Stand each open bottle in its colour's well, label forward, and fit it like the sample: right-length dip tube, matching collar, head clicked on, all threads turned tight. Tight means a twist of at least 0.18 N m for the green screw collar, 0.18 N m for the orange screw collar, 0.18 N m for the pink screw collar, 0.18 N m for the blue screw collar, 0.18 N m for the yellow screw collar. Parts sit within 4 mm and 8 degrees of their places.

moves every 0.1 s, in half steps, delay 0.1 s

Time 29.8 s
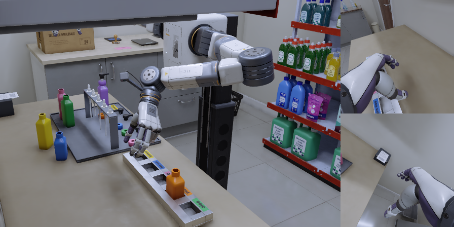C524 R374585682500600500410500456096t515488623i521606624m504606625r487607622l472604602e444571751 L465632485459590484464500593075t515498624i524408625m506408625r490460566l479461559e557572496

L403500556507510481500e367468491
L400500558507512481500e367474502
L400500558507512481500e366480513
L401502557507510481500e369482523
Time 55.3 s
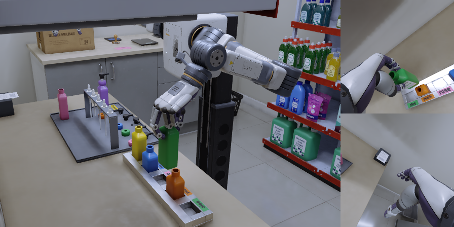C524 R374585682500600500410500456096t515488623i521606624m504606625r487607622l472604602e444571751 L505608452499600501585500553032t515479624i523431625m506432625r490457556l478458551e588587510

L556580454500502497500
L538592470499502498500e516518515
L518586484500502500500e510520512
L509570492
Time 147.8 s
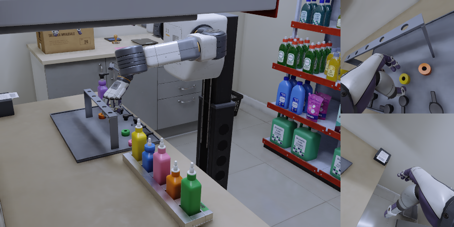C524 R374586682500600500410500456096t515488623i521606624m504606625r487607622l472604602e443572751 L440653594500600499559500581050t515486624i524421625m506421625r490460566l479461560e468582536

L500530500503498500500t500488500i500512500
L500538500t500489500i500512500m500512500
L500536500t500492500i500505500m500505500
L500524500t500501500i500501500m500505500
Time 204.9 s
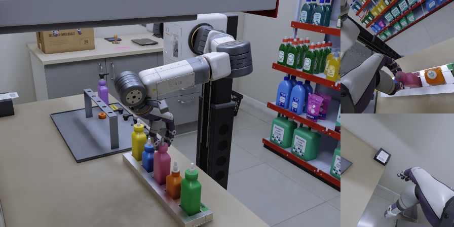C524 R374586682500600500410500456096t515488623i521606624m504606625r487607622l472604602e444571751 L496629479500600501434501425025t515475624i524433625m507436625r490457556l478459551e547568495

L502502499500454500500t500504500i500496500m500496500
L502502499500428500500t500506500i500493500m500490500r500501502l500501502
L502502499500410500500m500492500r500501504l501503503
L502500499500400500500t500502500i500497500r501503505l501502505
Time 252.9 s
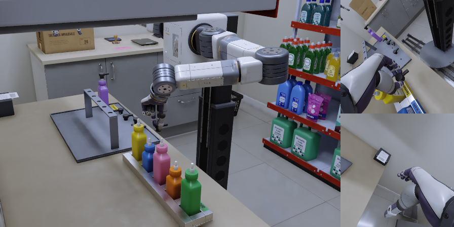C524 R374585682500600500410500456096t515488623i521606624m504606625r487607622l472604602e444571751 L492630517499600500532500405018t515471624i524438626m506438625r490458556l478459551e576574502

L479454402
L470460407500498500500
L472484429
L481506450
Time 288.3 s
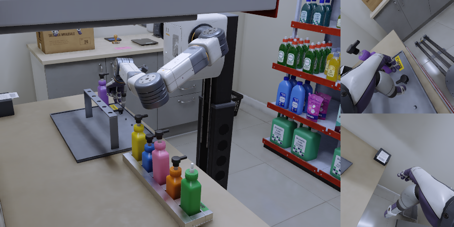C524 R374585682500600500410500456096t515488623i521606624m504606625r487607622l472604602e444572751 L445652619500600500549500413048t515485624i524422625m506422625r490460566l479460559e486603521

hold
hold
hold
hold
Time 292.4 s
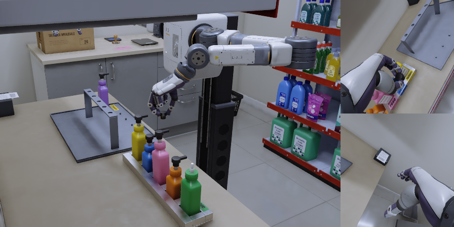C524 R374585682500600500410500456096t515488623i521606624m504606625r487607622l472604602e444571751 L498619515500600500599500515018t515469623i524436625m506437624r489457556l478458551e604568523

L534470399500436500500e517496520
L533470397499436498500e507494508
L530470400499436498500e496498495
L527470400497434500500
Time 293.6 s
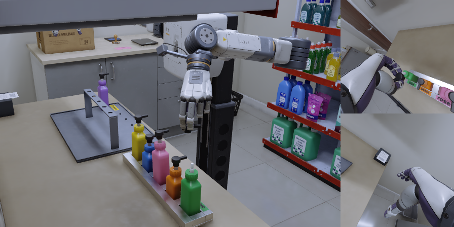C524 R374585682500600500410500456096t515488623i521606624m504606625r487607622l472604602e444571751 L515601451500600500496500600018t516470624i524436625m506437624r490457556l478458551e591568511

L508534445499436498500
L505558464499438498500
L501568483500448497500
L500560494499460498500
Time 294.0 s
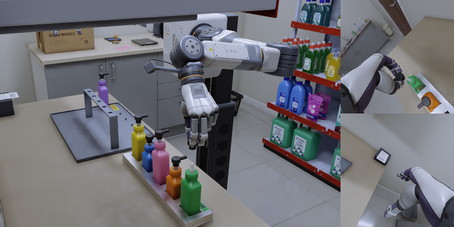C524 R374585682500600500410500456096t515488623i521606624m504606625r487607622l472604602e444571751 L516611444500600500460501592018t516470624i524436625m506437624r490457556l478458551e581571504

L500534500499478498500
L500512503
hold
hold
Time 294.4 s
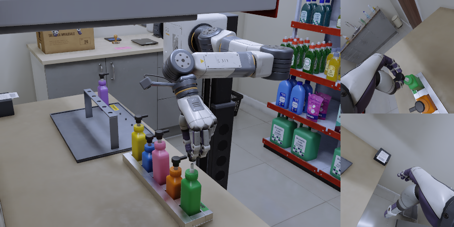C524 R374585682500600500410500456096t515488623i521606624m504606625r487607622l472604602e444571751 L516615444501600499451501587018t516470624i524436625m506437624r490457556l478458551e579572503

hold
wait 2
L498502501
hold
hold
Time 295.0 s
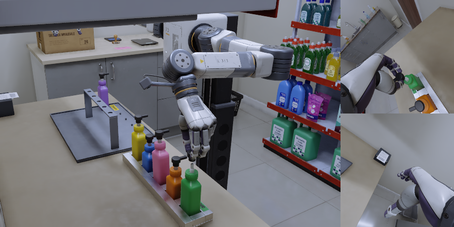C524 R374585682500600500410500456096t515488623i521606624m504606625r487607622l472604602e444571751 L516615444501600499451501587018t516470624i524436625m506437624r490457556l478458551e578572503

Li498511496m500507497
hold
L500502497
L503508495501502502500
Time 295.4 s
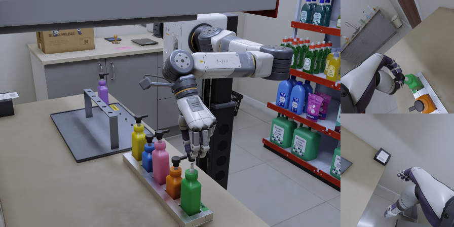C524 R374585682500600500410500456096t515488623i521606624m504606625r487607622l472604602e444571751 L516616444501600499451501587018t516470624i524437625m506437624r490457556l478458551e578572503

L502514493
L502516496
L499514498
hold
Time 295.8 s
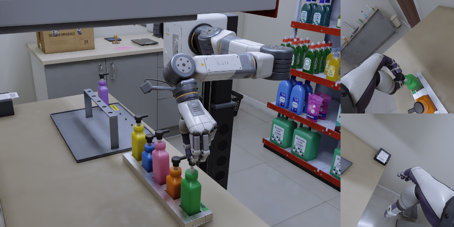C524 R374585682500600500410500456096t515488623i521606624m504606625r487607622l472604602e444571751 L516618443501600500452501588018t516470624i524437625m506437624r490457556l478458551e579572503

hold
hold
hold
L500508500t504472489i497515495m499511496
L500514500t504467485i497517493m499514494
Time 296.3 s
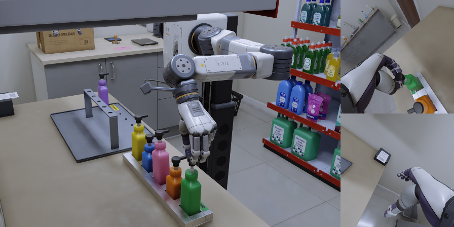C524 R374586682500600500410500456096t515488623i521606624m504606625r487607622l472604602e444571751 L516618443500600499452501588018t516470624i524437625m506437624r490457556l478458551e579572503

L502518499t504466485i497519493m499515494
L500522497
hold
hold
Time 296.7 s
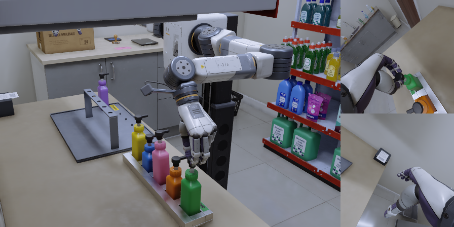C524 R374586682500600500410500456096t515488623i521606624m504606625r487607622l472604602e444571751 L516620443500600499452501588017t516469623i523437625m505438624r490457556l478458551e579572503

hold
L500522497
L499528496
L500534494
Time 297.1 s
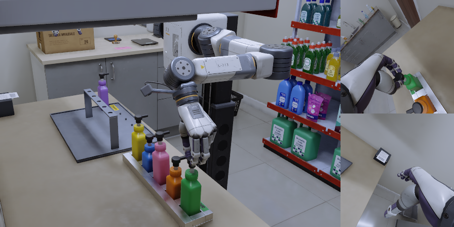C524 R374586683500600500410500456096t515488623i521606624m504606625r487607622l472604602e444571751 L516620443500600498452501588016t516469623i523437625m505438624r490457556l478458551e579572503

L500538494t504466484i498518493m500516493
L500538494
hold
hold
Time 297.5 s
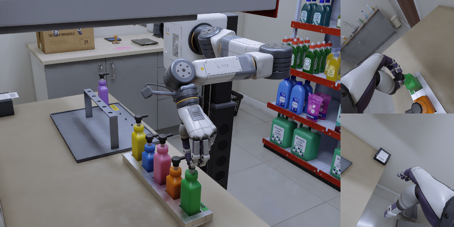C524 R374586683500600499410500456096t515488623i521606624m504606625r487607622l472604602e444571751 L516621443500600498452501588016t516469623i525437624m506438623r490457556l478458551e579572503

hold
hold
hold
hold
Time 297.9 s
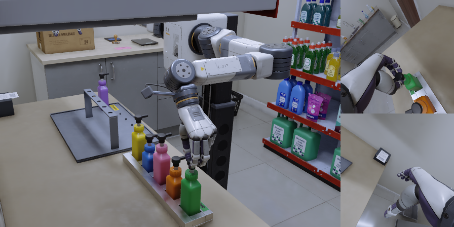C524 R374586683500600500410500456096t515488623i521606624m504606625r487607622l472604602e444571751 L516621443500600498452501588016t516469623i525438624m506438623r490457556l478458551e579572503

hold
L499514496t502477492i497511497m500510497
L499498498t500494498i499503499m500503499
L499476498t500502500i500499500m500499500
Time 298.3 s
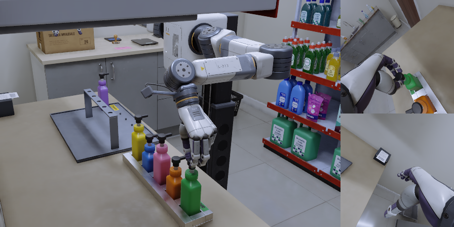C524 R374586682500600500410500456096t515488623i521606624m504606625r487607622l472604602e444571751 L516621443500600499452501588018t516470624i525437625m506438624r490457556l478458551e579572503

L500452500t500503500i501497500m500497500
L500426503t500506500i500494500m500494500r500501501l500500501
L500410503t500509500i500490500m500489500r500502504l501502503
L499406498i499493501m500492501r500501503l501503504
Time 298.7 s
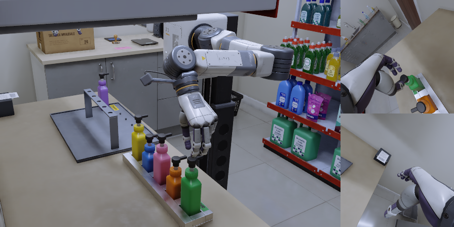C524 R374585682500600500410500456096t515488623i521606624m504606625r487607622l472604602e444571751 L516608443500600499452501588031t516477624i525430625m506431624r490458557l478459552e578572503

L499412496t499504501r500501506l500501504
L500430494l500501503
L500450497i499500500
L500472500r500500502l501500502
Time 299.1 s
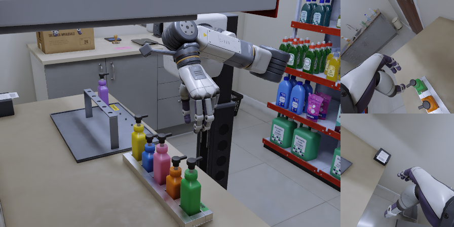C524 R374585682500600500410500456096t515488623i521606624m504606625r487607622l472604602e444571751 L516593442500600500452500588040t515481625i524426626m506426625r490459563l478461557e574573501

Lr500500502l501500502
Lr500500502
Ll500500502
Lr500501501
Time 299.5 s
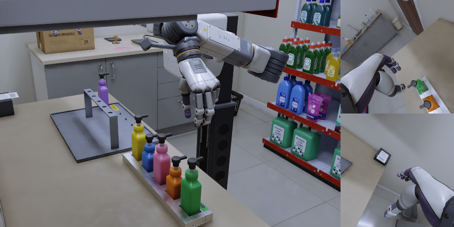C524 R374585682500600500410500456096t515488623i521606624m504606625r487607622l472604602e444571751 L516591443501600500452501588039t515481625i524426626m506426625r490459565l478461559e573573501

hold
hold
L502500499l501500500
L502500499
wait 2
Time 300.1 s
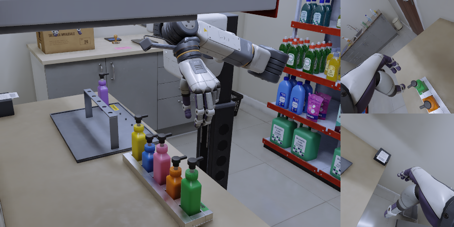C524 R374585682500600500410500456096t515488623i521606624m504606625r487607622l472604602e444571751 L516591442501600500452501588039t515481625i524426626m506426625r490460566l479461560e573573501

hold
hold
hold
hold
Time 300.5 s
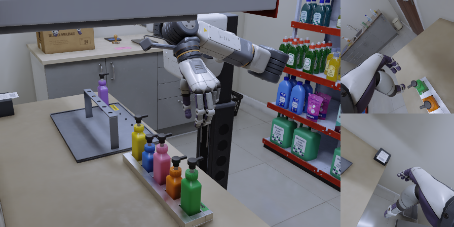C524 R374585682500600500410500456096t515488623i521606624m504606625r487607622l472604602e444571751 L516591442501600500452501588039t515481625i524426626m506426625r490460566l479461560e573573501

hold
hold
hold
hold
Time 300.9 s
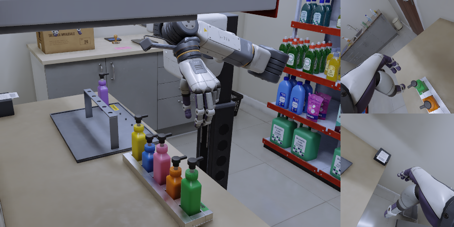C524 R374585682500600500410500456096t515488623i521606624m504606625r487607622l472604602e444571751 L516591442501600500452501588039t515481625i524426626m506426625r490460566l479461560e573573501

done
